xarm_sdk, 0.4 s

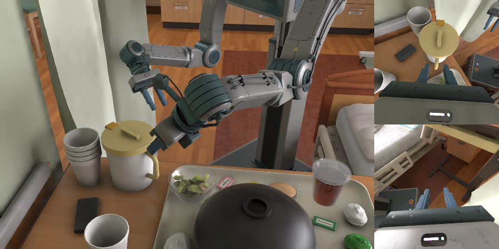R 516 -60 825, 0 74 -68, 100 0 0, 35. L 771 327 999, 14 -60 -79, -97 -23 0, 35. Camera 1139 899 1506, -51 -65 -56, -79 62 -1
right.set_servo_cartesian([516.5, -59.8, 825.3, -179.9, -47.3, 89.9])
right.set_gripper_position(273)
left.set_servo_cartesian([770.9, 327.3, 999.4, 179.7, -37.8, -76.6])
left.set_gripper_position(269)

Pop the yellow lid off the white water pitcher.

right.set_servo_cartesian([516.4, -60.1, 825.3, -179.9, -47.3, 89.9])
left.set_servo_cartesian([770.7, 322.3, 979.9, 179.7, -37.1, -77.2])
